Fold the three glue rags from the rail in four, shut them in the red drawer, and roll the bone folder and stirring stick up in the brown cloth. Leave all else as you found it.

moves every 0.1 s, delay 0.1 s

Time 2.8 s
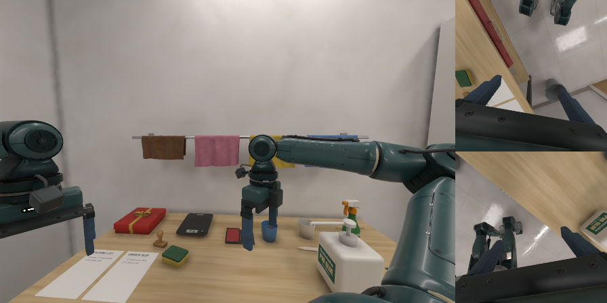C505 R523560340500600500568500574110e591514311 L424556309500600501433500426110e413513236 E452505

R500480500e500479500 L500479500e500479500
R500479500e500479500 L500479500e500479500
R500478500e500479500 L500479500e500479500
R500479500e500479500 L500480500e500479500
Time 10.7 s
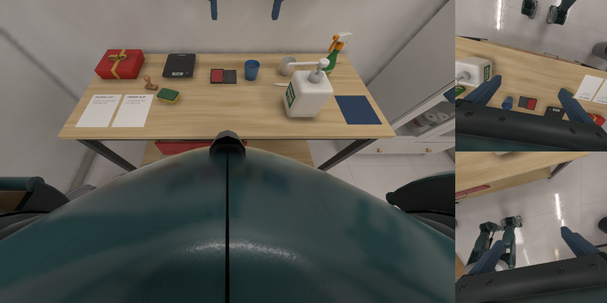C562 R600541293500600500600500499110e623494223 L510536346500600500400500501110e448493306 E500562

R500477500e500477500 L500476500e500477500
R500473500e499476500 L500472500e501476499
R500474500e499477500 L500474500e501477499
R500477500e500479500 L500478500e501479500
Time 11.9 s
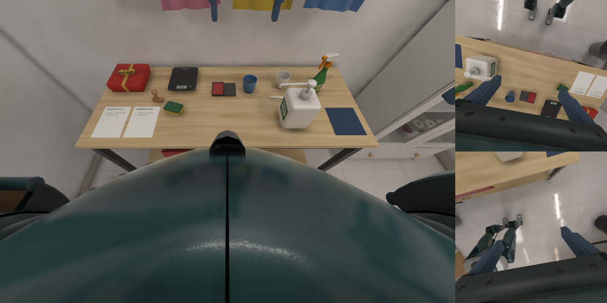C562 R600541293500600500600500499110e624495223 L510537346500600500400500500110e448494306 E500562

hold
E500493
E500470
E500441
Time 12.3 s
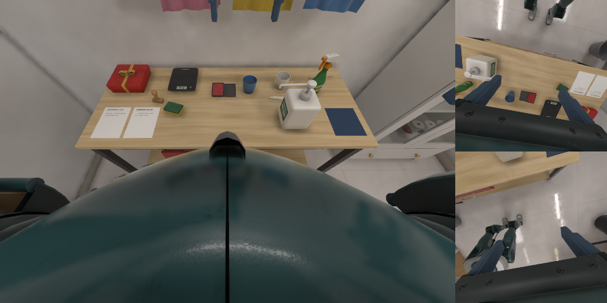C561 R600542293500600500600500499110e624496222 L510537346500600500400500500110e448494305 E500560

E500417
E500414
E500433
hold
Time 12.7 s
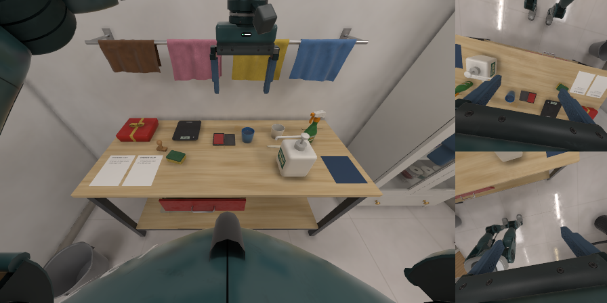C542 R600548289500600500600500499110e624502218 L510543341500600500400500500110e448501301 E500541

hold
hold
hold
hold
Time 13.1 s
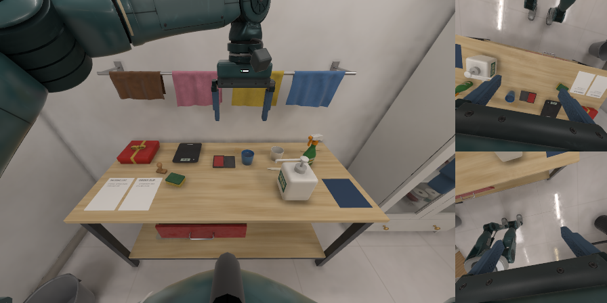C538 R600549288500600500600500499110e624503218 L510545341500600500400500500110e448502301 E500538

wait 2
B502502500
B506507500
B513513500
B519520500
B525526500
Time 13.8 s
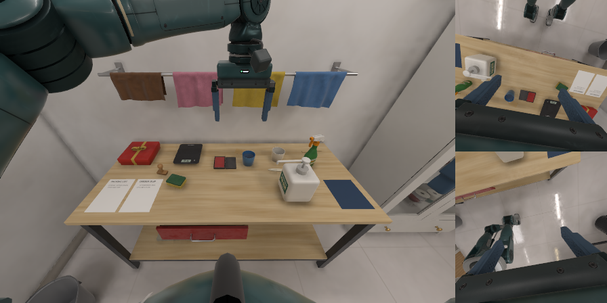C538 R599549288500600500600500499110e622503219 L510545341500600501400500500110e446502302 E500538

B528531500
B532534500
B533535500
B534536500
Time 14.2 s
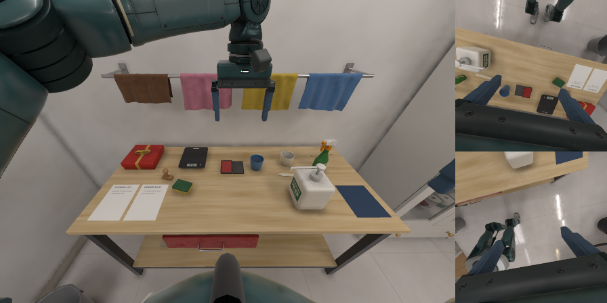C538 R599549288500600500600500499110e622503220 L510545341500600500400500500110e446502303 E500538

B533535500
B531533500
B527529500
B522524500
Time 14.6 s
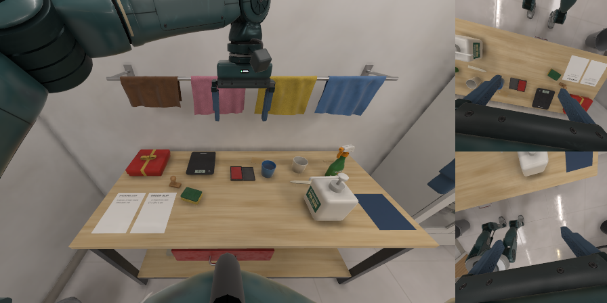C538 R600549288500600500600500499110e623503219 L510545341501600500400501500110e447502302 E500538

B517517500
B511511500
hold
hold
